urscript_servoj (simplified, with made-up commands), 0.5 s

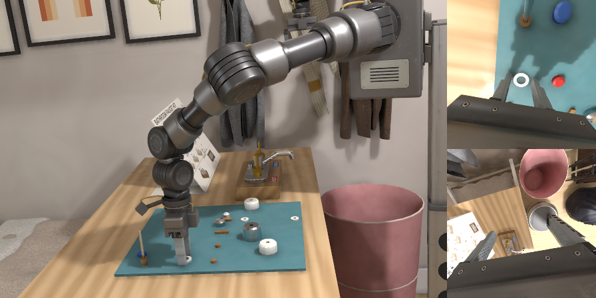R joints 151 56 -132 128 -82 32 -132, 380 -399 410, -1 0 -100, -97 -24 0, 110. L joints 82 55 -123 75 -50 5 -54, 486 533 23, 0 0 -100, 23 -97 0, 41. Torso joints 919. Base. Camera -57 1492 575, 38 -89 -26, -92 -37 -10
right: servoj([2.6435, 0.9807, -2.3023, 2.2297, -1.4296, 0.5555, -2.3028])
right: rq_move(0)
left: servoj([1.4280, 0.9649, -2.1481, 1.3091, -0.8759, 0.0913, -0.9345])
left: rq_move(159)
set_torso([0.919])
set_base([0.000, 0.000, 0.0000])

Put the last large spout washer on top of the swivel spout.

left: servoj([1.4187, 0.9609, -2.1477, 1.2980, -0.8672, 0.0934, -0.9382])
left: rq_move(201)
set_base([0.000, 0.000, -0.0001])
